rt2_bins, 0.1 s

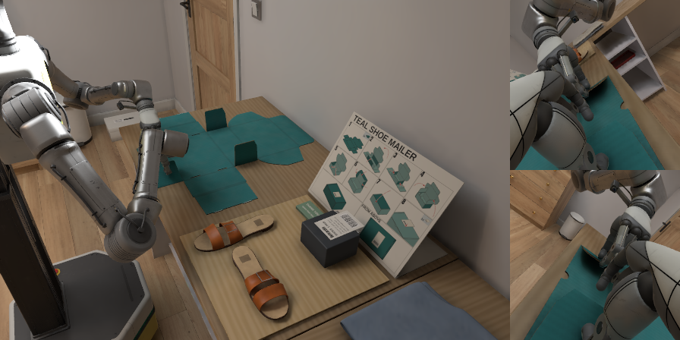R 409 -64 37, 0 27 -96, 1 96 27, 30, tips 14 18 122, 17 82 124, 6 47 80, -11 43 72. L 408 61 36, 0 -27 -96, 0 96 -27, 30, tips 14 -18 122, 16 -82 124, 6 -47 81, -11 -43 72. Base. Camera 163 -1292 857, 37 73 -57, 89 -45 0

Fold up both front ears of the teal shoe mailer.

0 128 117 137 119 128 128 178 128 128 128 128 128 128 128 128 128 128 128 128 128 139 137 137 128 128 178 128 128 128 128 128 128 128 128 128 128 128 128 128 128 128
